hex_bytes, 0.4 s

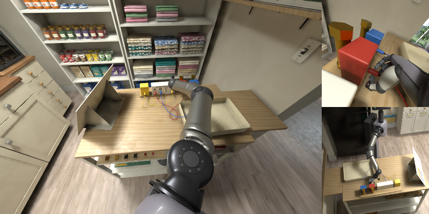R 178 585 672, 0 89 46, 100 0 1, 12, tips 14 22 90, 15 57 92, 5 37 63, -8 34 55. Base. Head -58 49. Camera 1472, 0 75 66, 100 0 0

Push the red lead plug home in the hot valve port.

800800800800800800F057FF8408008057B980A800800800800800800800800800800800
